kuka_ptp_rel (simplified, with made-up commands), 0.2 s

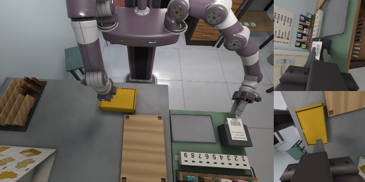R joints -8 39 12 97 2 40 -83, 445 -131 188, -14 0 -99, 99 -2 -14, 0. L joints 65 82 29 28 -105 -75 -37, 461 549 93, 84 -41 -36, -40 0 -92, 26. Torso joints 782. Base. Camera 713 34 799, -45 -4 -89, -7 100 -1

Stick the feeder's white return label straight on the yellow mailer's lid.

L: PTP_REL {A1 -1.54, A2 5.69, A3 -5.06, A4 -3.34, A5 -0.04, A6 0.17, A7 3.22}
